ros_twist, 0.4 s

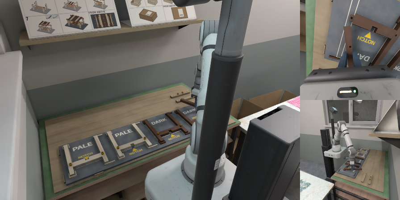R 474 -351 64, 0 0 -100, -35 94 0, 17. Base. Camera -311 446 751, 74 -43 -51, -51 -86 -1

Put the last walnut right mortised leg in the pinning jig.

twist: {linear: {x: -0.122, y: -0.069, z: -0.006}, angular: {x: 0.01, y: 0.01, z: -0.71}}
gripper: {position: 0.000}
cmd_vel: {linear: {x: 0.000, y: 0.000}, angular: {z: 0.000}}
